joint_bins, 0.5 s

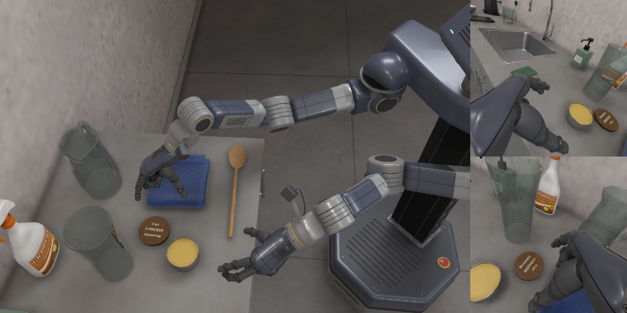R joints 25 91 -29 38 33 -80 38, 742 -345 1023, 24 32 -92, 81 -58 1, 72, tips 15 -12 123, 15 105 123, 6 44 74, -10 41 65, -21 39 59. L joints -52 82 53 66 -38 -61 36, 690 -101 1033, 37 -70 -61, -91 -41 -8, 96, tips 15 10 124, 24 -103 125, 6 -104 126, -10 -41 66, -21 -39 59. Torso joints 419. Camera 891 246 1969, -32 -48 -82, -78 62 -7

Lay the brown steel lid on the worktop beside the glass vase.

129 128 129 130 128 126 128 193 128 128 128 128 128 128 128 128 128 128 127 129 127 128 129 128 128 128 128 128 128 128 255 128 128 128 128 128 128 128 128 128 128 128 128 128 128 128 128
